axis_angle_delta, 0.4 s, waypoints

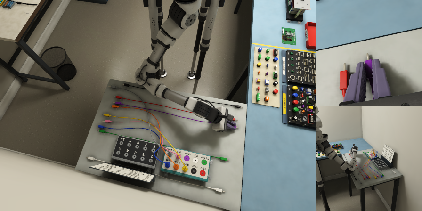R 661 270 15, 12 78 -62, 99 -15 0, 11. Base. Camera 967 -36 952, -39 -7 -92, -6 100 -5

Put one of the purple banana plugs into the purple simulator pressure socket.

position: 0.1 -0.2 0.4; rotation: -0.99 0.13 0.09 2.1; gripper: 0.0
base: 0.0 0.0 0.0
